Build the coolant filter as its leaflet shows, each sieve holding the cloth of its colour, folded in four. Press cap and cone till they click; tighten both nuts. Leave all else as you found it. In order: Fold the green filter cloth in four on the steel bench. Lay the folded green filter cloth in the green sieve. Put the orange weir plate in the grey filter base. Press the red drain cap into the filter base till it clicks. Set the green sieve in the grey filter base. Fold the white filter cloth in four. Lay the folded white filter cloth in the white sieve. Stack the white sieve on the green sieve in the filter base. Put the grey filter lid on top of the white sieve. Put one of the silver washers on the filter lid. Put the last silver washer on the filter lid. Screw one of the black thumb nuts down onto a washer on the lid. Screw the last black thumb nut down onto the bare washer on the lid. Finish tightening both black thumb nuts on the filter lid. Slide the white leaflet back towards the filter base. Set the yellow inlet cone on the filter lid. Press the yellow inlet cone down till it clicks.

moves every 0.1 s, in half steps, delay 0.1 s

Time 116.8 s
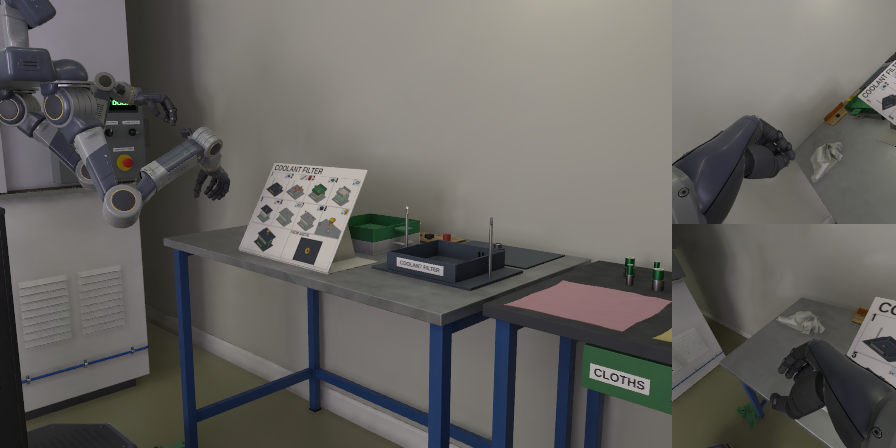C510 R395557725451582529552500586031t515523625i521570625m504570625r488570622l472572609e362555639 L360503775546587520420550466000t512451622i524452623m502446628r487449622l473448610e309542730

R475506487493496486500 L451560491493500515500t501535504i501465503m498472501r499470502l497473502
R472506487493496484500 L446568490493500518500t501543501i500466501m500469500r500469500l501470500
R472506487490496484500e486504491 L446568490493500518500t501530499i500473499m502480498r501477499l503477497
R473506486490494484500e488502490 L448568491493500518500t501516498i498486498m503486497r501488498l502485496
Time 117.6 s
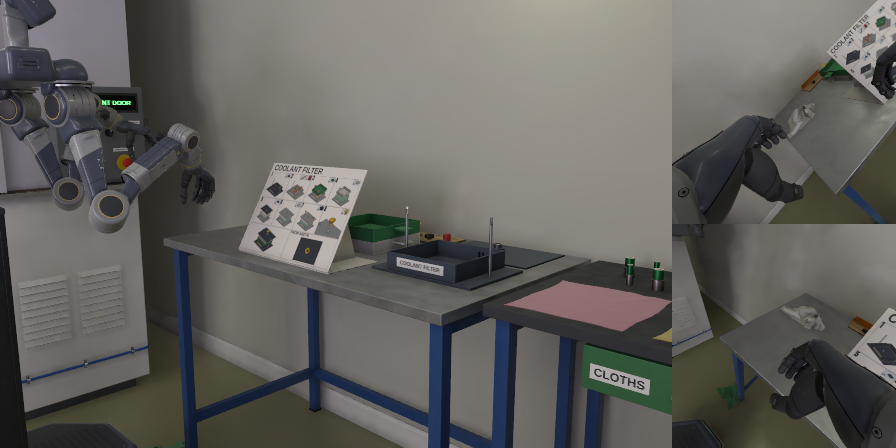C510 R386561719470594516546500589031t515523625i521570625m504570625r488570622l472572609e354558637 L339533771524597510411526462074t514498625i522409625m504409626r487410622l472410609e290557727

R470512486490494484500 L451570491493500515500l500498499
R469520485493492486500 L458572494494500511500t501499500i499501501
R467524486495492488500 L463574498495500509500
R466526485495492488500 L462576499495500509500i499501500
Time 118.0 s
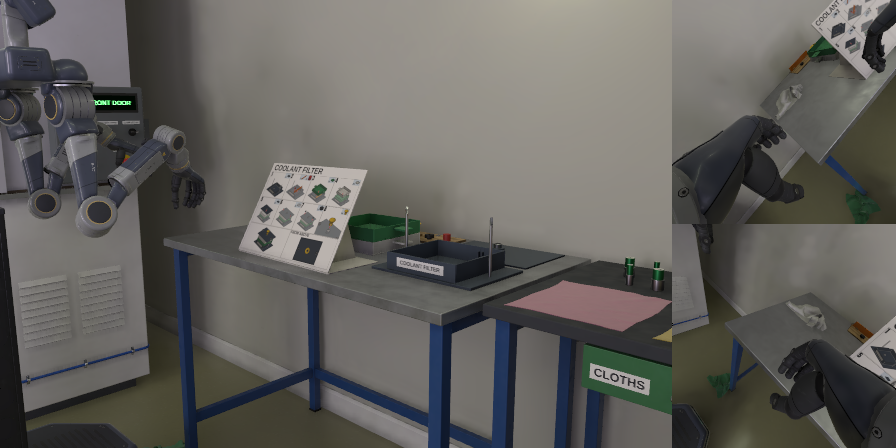C510 R380564716480598510542499591031t515523625i521570625m504570625r488570622l472572609e346561637 L329549769514599506409515461074t515498625i522409626m504409626r488409622l473411609e270565729

R467526486495490488500e431518521 L464572499496500507500
R473518488496492489500e450510510 L470562499498500506500
R479514491496494489500e504482441 L474556497498500506500
R476520488496492489500e557442368 L474560497496500507500
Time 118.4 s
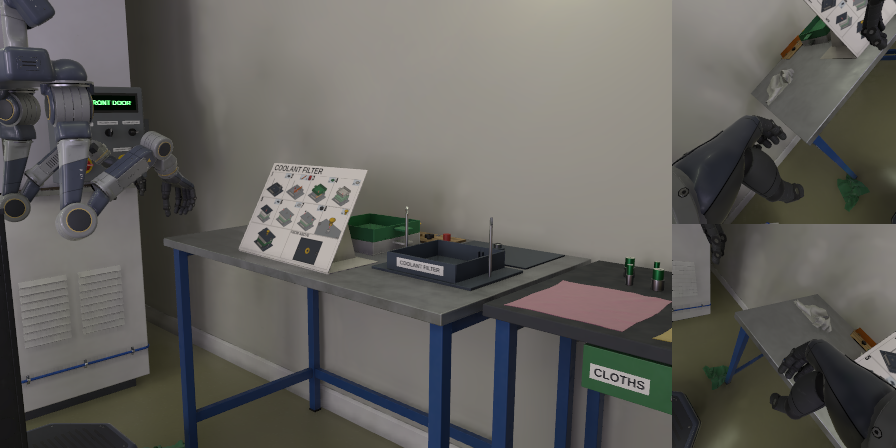C510 R374569713489599506536499593031t515523625i521570625m504570625r488570622l472572609e331565641 L322564769508600503409509460073t515497625i521410625m504409626r488409622l473411609e243566734

R470528483495490491500e569420360 L470568496496500507500e403470529
R466528482495492491500e553422396 L465574495496500507500
R464526484496492489500e537432424 L464574496496500507500
R473520488498494490500e523454454 L472556500498500506500
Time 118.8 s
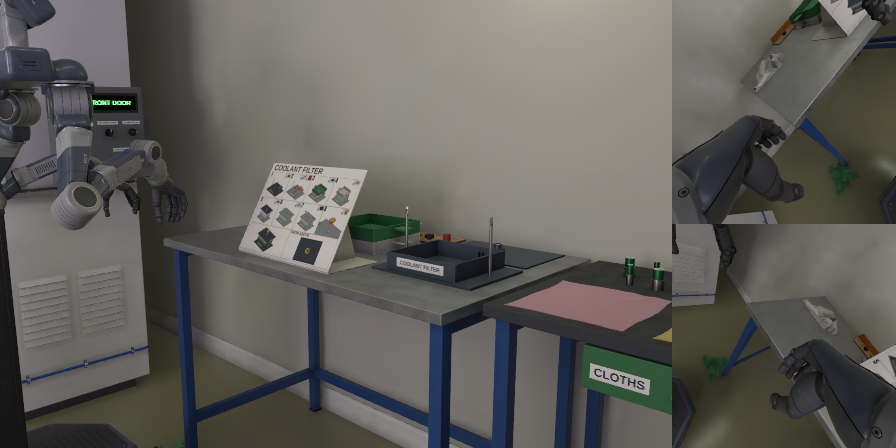C510 R368575710497600501530500595031t515523625i521570625m504570625r488570622l472572609e343550615 L315579768502600501408502460073t515497625i521410625m504409626r488409622l473411609e223560740

L487524500
hold
hold
L498500499
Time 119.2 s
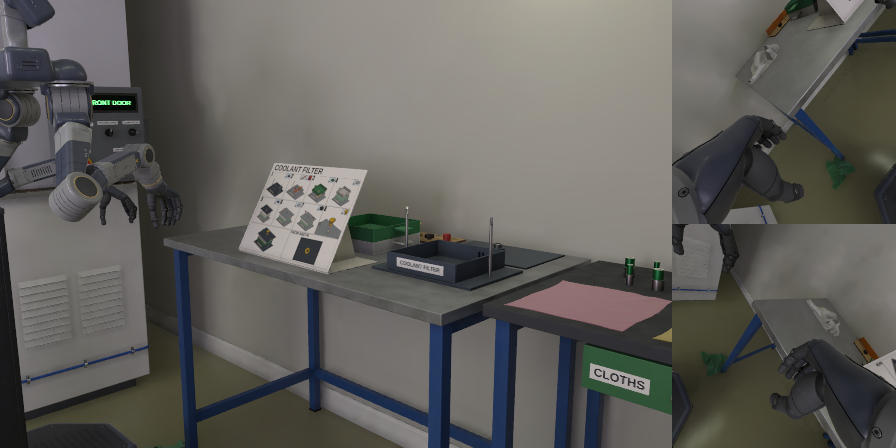C510 R366577709500600500528500596031t515523625i521570625m504570625r488570622l472572609e346545609 L313584768500600500408500460073t515497625i521410625m504409626r488409622l473411609e216557741

hold
hold
R497502500 L498502499
R498510499e502510501 L498508499e500510500
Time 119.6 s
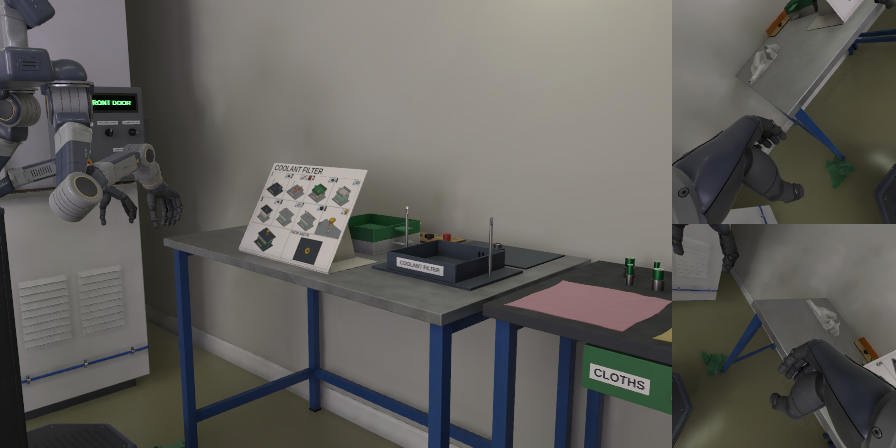C510 R366577709500600500528500596031t515523625i521570625m504570625r488570622l472572609e346545609 L313585768500600500408500460073t515497625i521410625m504409626r488409622l473411609e216557741

R498516499e502518501 L498516499e501518498
R498522499e502524501 L498522499e501526498
R498526499e500530500 L498528499e500530500
R498534499e500536500 L497534500e500536500
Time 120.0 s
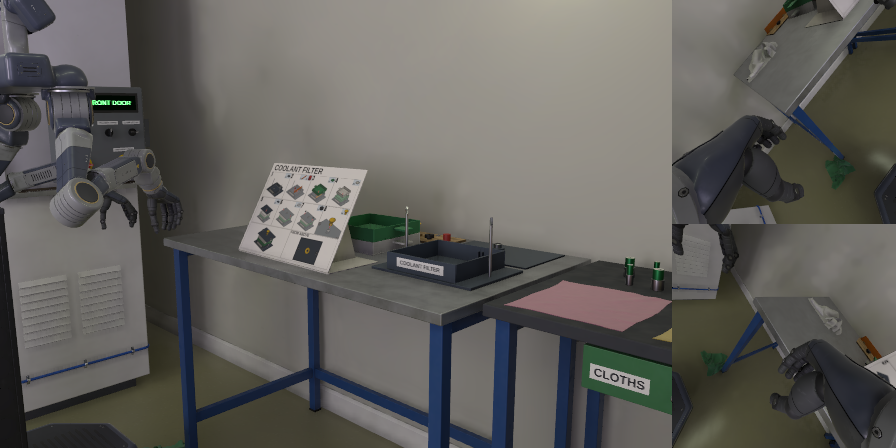C510 R366581709500600500528500596031t515523625i521570625m504569625r488570622l472572609e346548609 L313589768500600500408500460073t515497625i521410625m504409626r488409622l473411609e216561741

R498540499e500540500 L497538500e500540500
R498546499e500542500 L498544499e498540499
R498550499e498540499 L498550499e497540500
R498548499e498540499 L498550499e497540500
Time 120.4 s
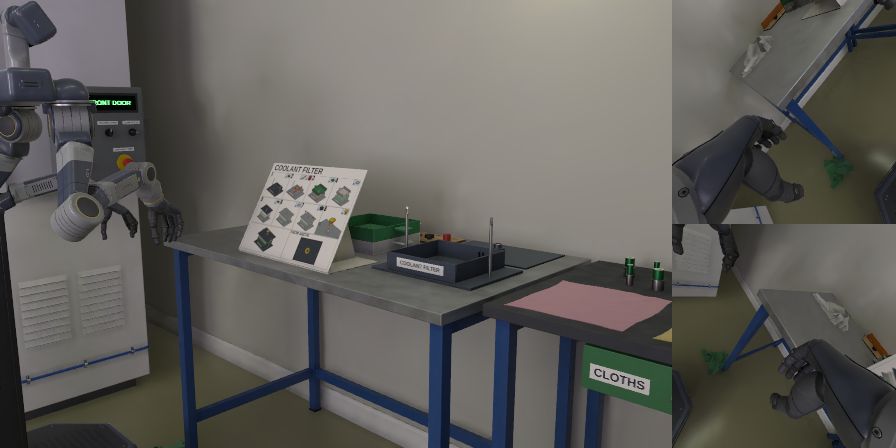C510 R366591709500600500528500596031t515523625i521570625m504570625r488570622l472572609e346556609 L313598768500600500408500461073t515497625i521410625m504409626r488409622l473411609e216569741

R498544499e498540499 L500546500e497540500
R498540499e500540500 L499540502e500540500
R498538499e500540500 L497538500e500540500
R497538500e502542501 L498538499e500540500
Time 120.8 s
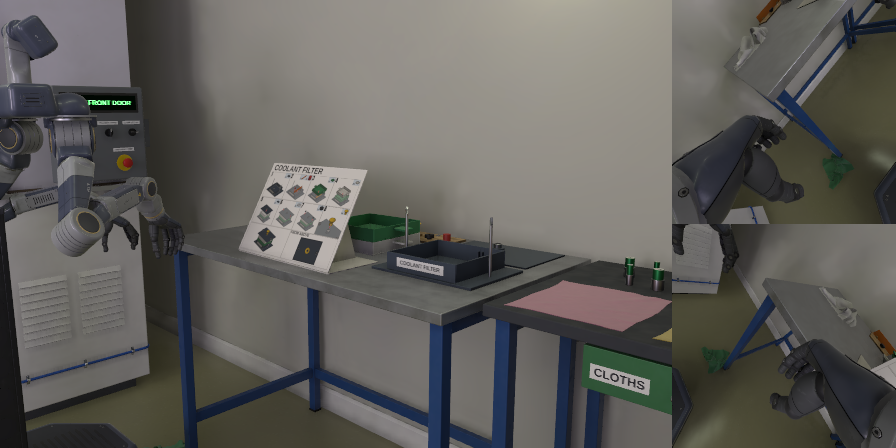C510 R366601709500600500528500596031t515523625i521570625m504570625r488570622l472572609e345565609 L312609768500600500408500461073t515497625i521410625m504409626r488409622l473411609e216578741

R497538500e502542501 L498536499e500542500
R498538499e502542501 L498538499e500542500
R498540499e500542500 L500542500e500542500
R498544499e500542500 L500544500e500540500
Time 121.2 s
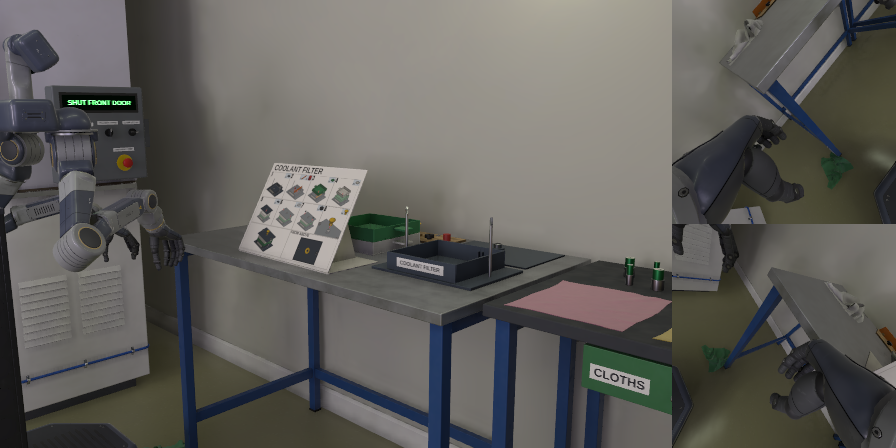C510 R366610709500600500528500596031t515523625i521570625m504570625r488570622l472572609e346575609 L312618768500600500408500461073t515497625i521410625m504409626r488409622l473411609e215587741

R500542500e500542500 L498540499e500540500
R498538499e502542501 L498538499e500540500
R498540499e500542500 L498540499e500540500
R498540499e500542500 L498540499e500542500
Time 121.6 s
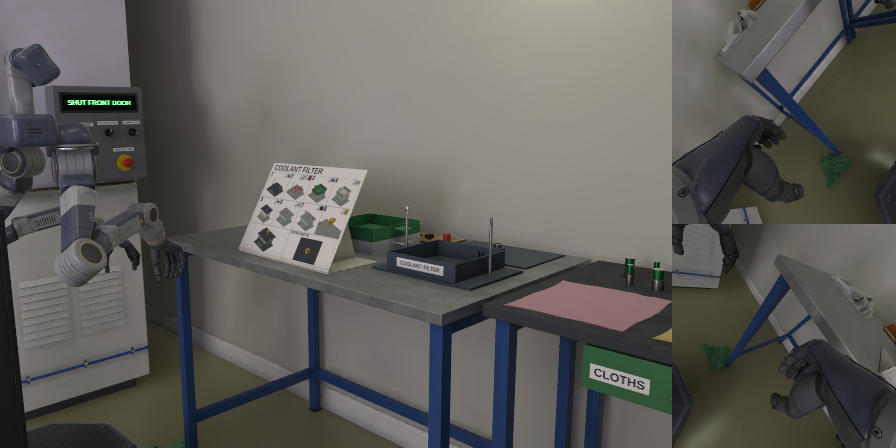C510 R366619709500600500528500596031t515523625i521570625m504569625r488570622l472572609e345584609 L312627768500600500408500460073t515497625i521410625m504409626r488409622l473411609e215596741

R498538499e502542501 L498538499e501542498
R498540499e502542501 L500540500e500542500
R498542499e502542501 L500542500e500542500
R500542500e500542500 L497544500e498542499
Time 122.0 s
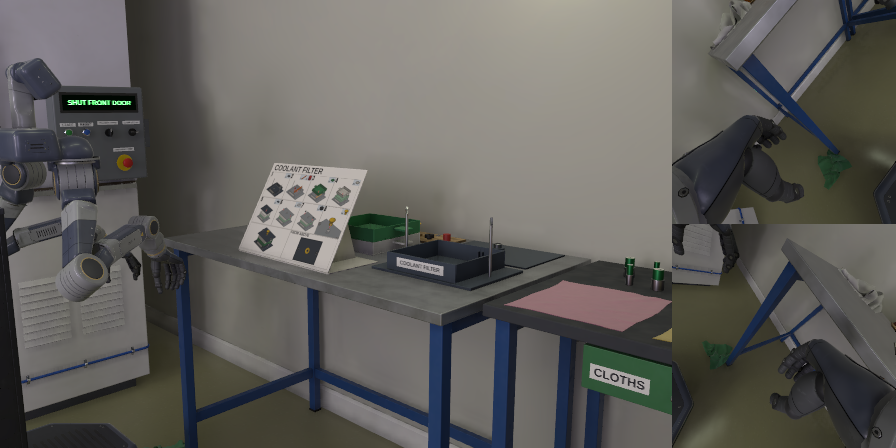C510 R366628709500600500528500596031t515523625i521570625m504569625r488570622l472572609e345593609 L313636768500600500408500460073t515497625i521410625m504409626r488409622l473411609e216605741

R500540500e500542500 L498540499e498540499
R498538499e500540500 L498538499e500540500
R498538499e502542501 L498538499e500540500
R497540500e502542501 L500540500e500542500
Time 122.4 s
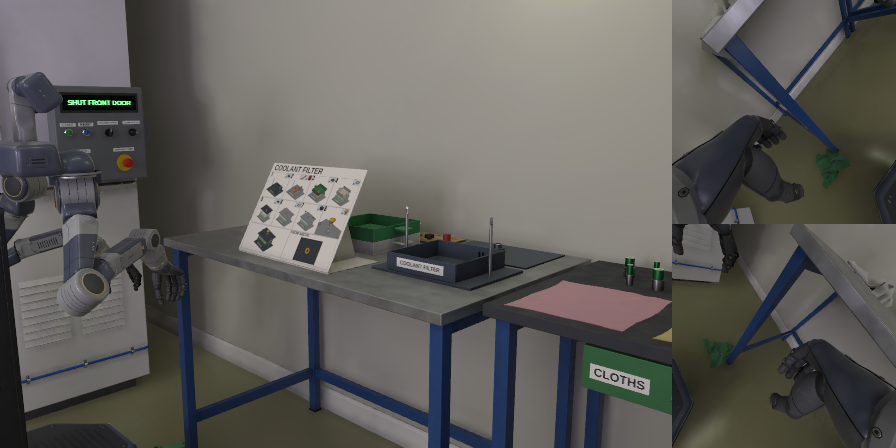C510 R366637709500600500528500596031t515523625i521570625m504570625r488570622l472572609e345602609 L312645768500600500408500461073t515497625i521410625m504409626r488409622l473411609e216615741

R497542500e500542500 L500542500e500540500
R498540499e500540500 L498540499e500540500
R500540500e500542500 L498540499e498540499
R498540499e500540500 L498540499e500540500
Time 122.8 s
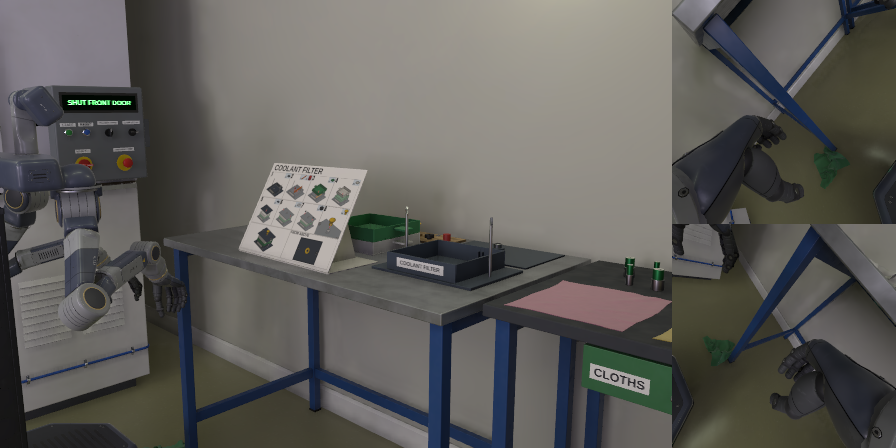C510 R366647709500600500528500596031t515523625i521570625m504570625r488570622l472572609e345611609 L312654768500600500408500461073t515497625i521410625m504409626r488409622l473411609e216624741

R498540499e500540500 L499540502e500540500
R498538499e500540500 L499540502e500540500
R500538500e502542501 L498538499e500540500
R500540500e502542501 L498538499e500542500
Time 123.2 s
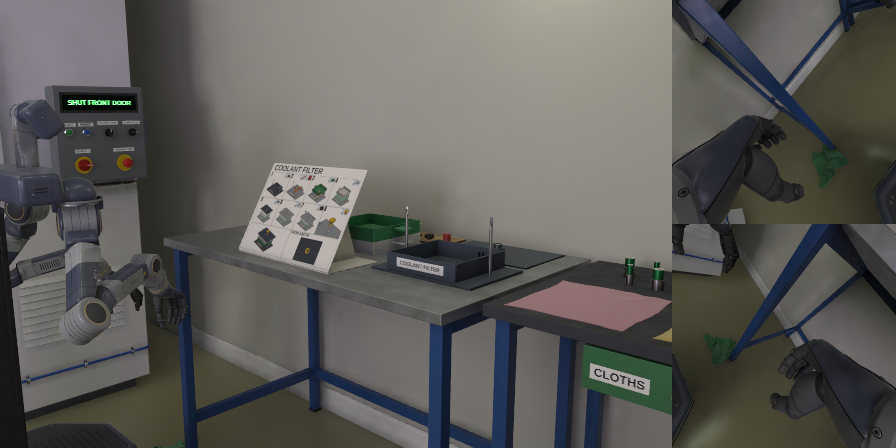C510 R366657709500600500528500596031t515523625i521570625m504570625r488570622l472572609e345622609 L312664768500600500408500460073t515497625i521410625m504409626r488409622l473411609e215635741

R498540499e502542501 L498540499e500542500
R498540499e500542500 L500542500e500542500
R498540499e500542500 L500540500e500542500
R500542500e500542500 L498540499e500542500
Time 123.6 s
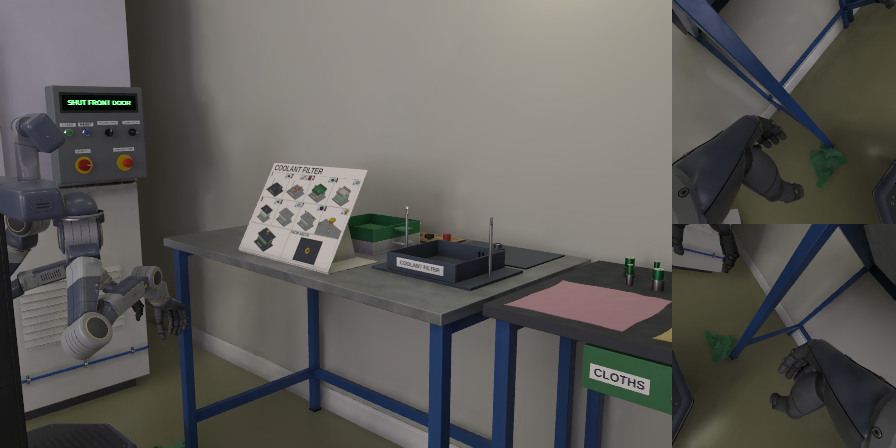C510 R366665709500600500528500596031t515523625i521570625m504569625r488570622l472572609e346629609 L312672768500600500408500460073t515497625i521410625m504409626r488409622l473411609e215642741

R500540500e502542501 L498540499e500542500
R498536499e502542501 L498538499e501542498
R497530500e502544504 L500530500e506544499
R498524499e502536504 L500524500e506536499
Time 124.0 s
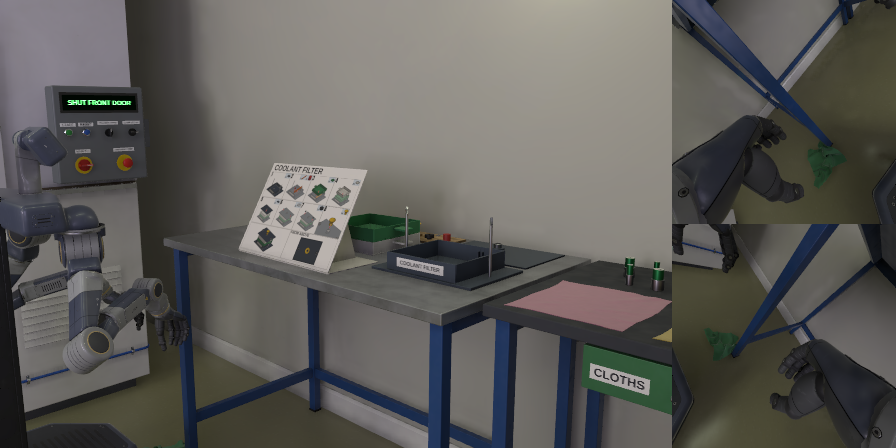C510 R366673709500600500528500596031t515523625i521570625m504569625r488570622l472572609e346639609 L312681768500600500408500460073t515497625i521410625m504409626r488409622l473411609e216651741

R498518499e502522501 L498518499e503524500
R500510500e502512501 L498512499e500512500
R500504500
hold
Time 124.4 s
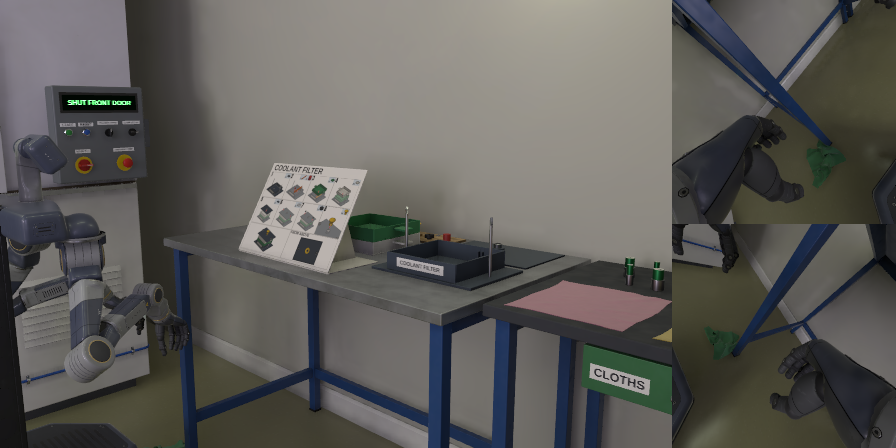C510 R366676709500600500528500596031t515523625i521570625m504570625r488570622l472572609e346644609 L312684768500600500408500460073t515497625i521410625m504409626r488409622l473411609e216657741

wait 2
R498502499 L500502500
R498508499e500508500 L500508500e500508500
R500518500e502520501 L498518499e500518500
R500528500e502530501 L498526499e500528500
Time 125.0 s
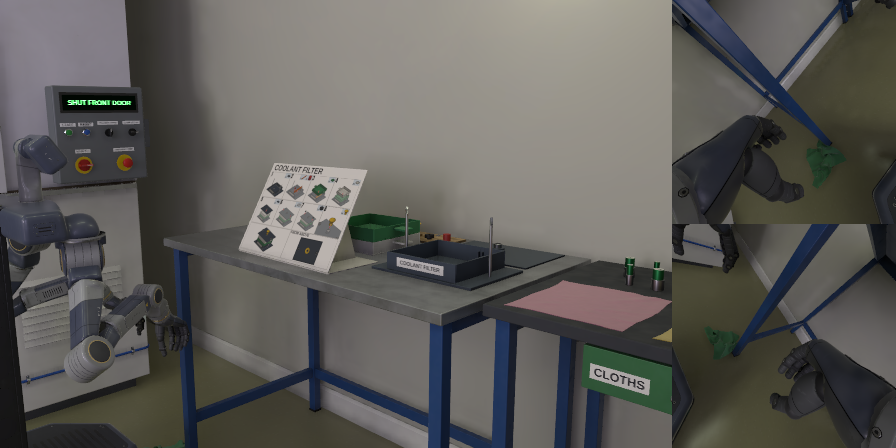C510 R366677709500600500528500596031t515523625i521570625m504570625r488570622l472572609e346645609 L313685768500600500408500461073t515497625i521410625m504409626r488409622l473411609e216658741

R497536500e500536500 L500534500e500536500
R497542500e498540499 L500544500e497538500
R498550499e497540497 L498552499e494538501
R498548499e498540499 L497548500e496540499
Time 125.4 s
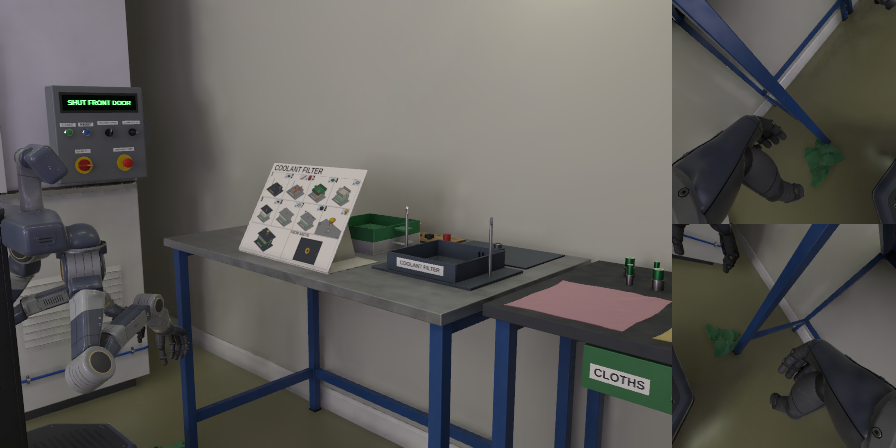C510 R366687709500600500528500596031t515523625i521570625m504570625r488570622l472572609e346655609 L313695768500600500408500461073t515497625i521410625m504409626r488409622l473411609e216667741

R500544500e500542500 L499544502e498540499
R500542500e500540500 L500540500e500540500
R498538499e500540500 L498538499e500540500
R498538499e500540500 L498538499e500542500
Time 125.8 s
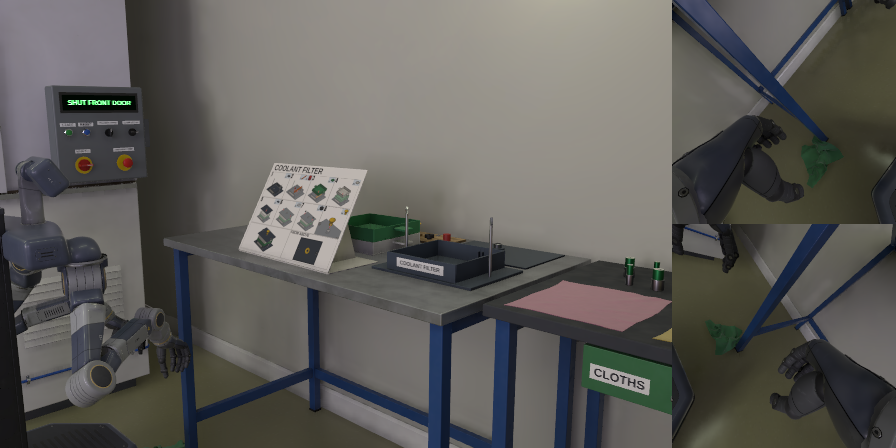C510 R366696709500600500528500596031t515523625i521570625m504570625r488570622l472572609e345661609 L312704768500600500408500460073t515497625i521410625m504409626r488409622l473411609e216674741

R500540500e500542500 L500540500e500542500
R500540500e502542501 L500538500e502542501
R500540500e502542501 L500540500e500542500
R498540499e500542500 L500542500e498542499
